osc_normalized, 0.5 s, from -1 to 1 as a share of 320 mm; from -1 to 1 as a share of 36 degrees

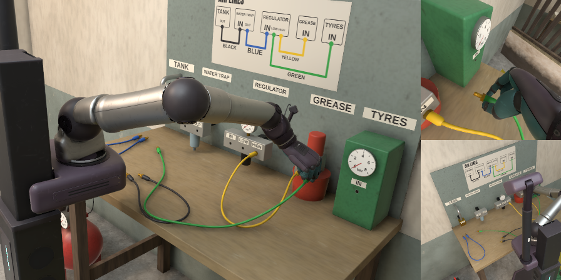R 605 -349 146, 34 9 -93, 24 -97 -1, 4, tips 16 33 125, 16 59 125, 6 45 63, -10 43 56, -22 42 51. Base. Camera -359 -1001 684, 61 70 -36, 77 -64 6

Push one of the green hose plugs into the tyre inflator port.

[0.078, -0.259, -0.047, -0.004, 0.005, -0.114, 1.00, 0.003, 0.032, -0.016, 0.006, -0.033, -0.018, 0.000, 0.000, 0.000, 0.000, 0.000, 0.000, 0.000, 0.000, 0.000, 0.000, 0.000, 0.000]
